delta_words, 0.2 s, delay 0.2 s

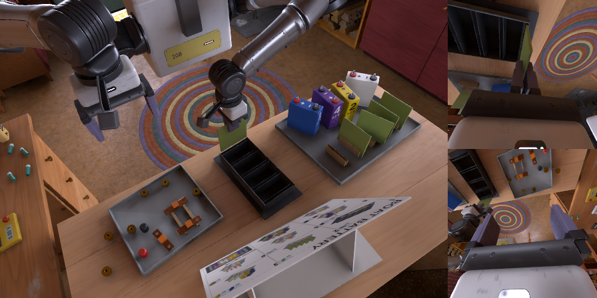R -215 373 371, 0 100 0, -88 0 -48, 94. L -40 653 590, 0 100 0, -56 0 83, 3. Base. Camera 799, -8 79 61, 100 10 0

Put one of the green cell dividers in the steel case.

R right 0 L down 10 tipaway 0 close 3 B500500500
